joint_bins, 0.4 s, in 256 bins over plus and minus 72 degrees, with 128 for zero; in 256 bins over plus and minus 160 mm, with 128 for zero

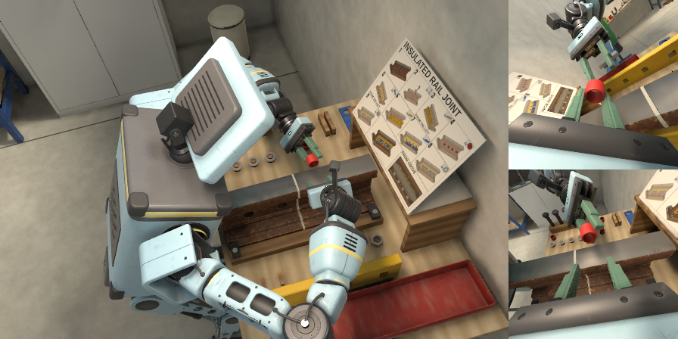R joints 130 52 -99 116 -49 42 -42, 452 -67 266, 1 81 -58, 100 0 0, 49. L joints 111 52 -91 124 -74 8 -78, 464 15 269, 25 -95 -17, -56 0 -83, 31. Torso joints 409. Base. Camera 216 -765 1316, 5 61 -79, 96 -24 -12

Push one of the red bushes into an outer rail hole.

128 128 128 128 128 128 128 113 161 123 86 132 130 95 106 41 128 128 128 128
